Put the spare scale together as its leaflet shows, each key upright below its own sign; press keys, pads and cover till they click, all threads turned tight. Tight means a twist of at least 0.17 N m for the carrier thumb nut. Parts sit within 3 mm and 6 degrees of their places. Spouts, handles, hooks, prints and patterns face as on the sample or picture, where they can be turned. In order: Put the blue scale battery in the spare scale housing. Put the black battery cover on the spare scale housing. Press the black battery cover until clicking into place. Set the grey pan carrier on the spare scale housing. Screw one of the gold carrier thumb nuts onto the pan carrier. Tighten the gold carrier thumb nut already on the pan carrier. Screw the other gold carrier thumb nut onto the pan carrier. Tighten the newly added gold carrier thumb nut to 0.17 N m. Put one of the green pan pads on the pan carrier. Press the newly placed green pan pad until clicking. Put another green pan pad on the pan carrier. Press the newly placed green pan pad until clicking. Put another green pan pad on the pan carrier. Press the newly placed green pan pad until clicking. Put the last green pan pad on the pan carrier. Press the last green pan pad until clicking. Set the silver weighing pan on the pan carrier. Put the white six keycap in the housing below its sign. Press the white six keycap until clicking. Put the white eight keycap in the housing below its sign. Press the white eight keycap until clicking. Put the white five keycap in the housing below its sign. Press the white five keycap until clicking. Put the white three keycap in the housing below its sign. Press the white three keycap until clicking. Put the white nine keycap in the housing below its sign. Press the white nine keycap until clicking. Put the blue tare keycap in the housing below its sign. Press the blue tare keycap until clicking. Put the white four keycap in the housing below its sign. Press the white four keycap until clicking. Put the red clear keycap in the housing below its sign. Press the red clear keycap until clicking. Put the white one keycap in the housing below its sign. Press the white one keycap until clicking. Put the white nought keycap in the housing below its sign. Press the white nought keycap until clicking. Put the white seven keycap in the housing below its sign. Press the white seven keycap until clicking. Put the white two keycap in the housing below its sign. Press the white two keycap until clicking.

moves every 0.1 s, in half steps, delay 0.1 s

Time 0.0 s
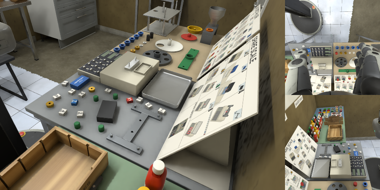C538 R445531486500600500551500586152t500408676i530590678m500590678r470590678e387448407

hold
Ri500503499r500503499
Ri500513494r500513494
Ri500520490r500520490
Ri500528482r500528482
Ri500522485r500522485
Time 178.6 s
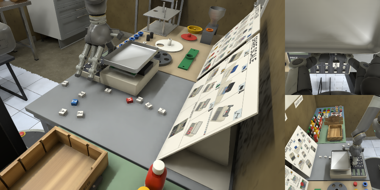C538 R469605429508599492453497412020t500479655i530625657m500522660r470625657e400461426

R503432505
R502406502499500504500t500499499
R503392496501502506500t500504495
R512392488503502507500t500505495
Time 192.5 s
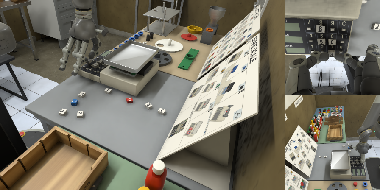C538 R451603434498600497453496412014t500478658i530613667m500516661r470613665e393456424

R500504502t500499500i500501500m500501500r500499500
R500502500t500497500m500502500r500499500
Rt500496500i500501499m500504500
Rt500499500i500506496m500505500r500506496
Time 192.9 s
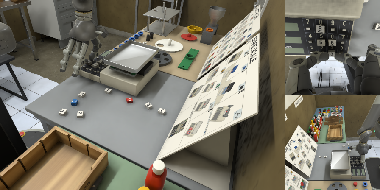C538 R451604434498600497453496412017t500477658i530613667m500517661r470612666e394456424

Ri500508494m500503500r500509494
R498498500i500509493r500509493
R498492498t500501500i500507494r500506495
R499486496r500504497
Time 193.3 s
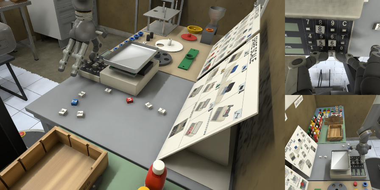C538 R451604434498600497453496412021t500476658i530621661m500520661r470621660e393456424

R493488491498500502500i500503497
R489494484r500501499
R489500482i500504496
R493504483r500502498
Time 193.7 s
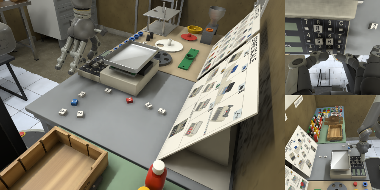C538 R450602432498600496453495412020t500477658i530621660m500520661r470623659e391455422

R495512491r500504496
R498518498
R500520500
R500520500m500500499
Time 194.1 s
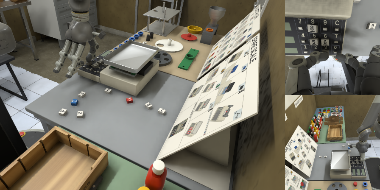C538 R449604430498600496453495412020t500478657i530622660m500520661r470622659e393456423

R498522498
R497524495498500502500
R495524493t500497505
Rt500496506
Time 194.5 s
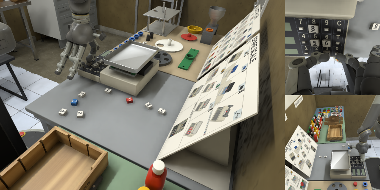C538 R450605431499600497454497411017t500480653i530622660m500520660r470622659e394456423

Rt500496507
R495520493t500495508
R495516491t500492509m500502500
R493502483t500491510
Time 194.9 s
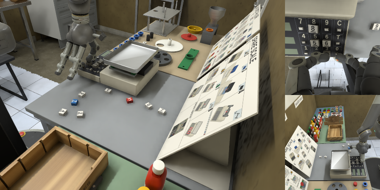C538 R450605431499600497454497411017t500480653i530622660m500520660r470622659e394456423

R489486470t500490510
R490484441495500503500
R494488416495500503500
R503500399495500503500t500503497
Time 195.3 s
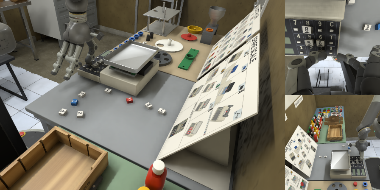C538 R448602421498600496454495411028t500470663i530622660m500522660r470622659e392453417

R514514395t500505495i500503497
R519522400496500501500t500505495
R520522408496500501500
R514516431
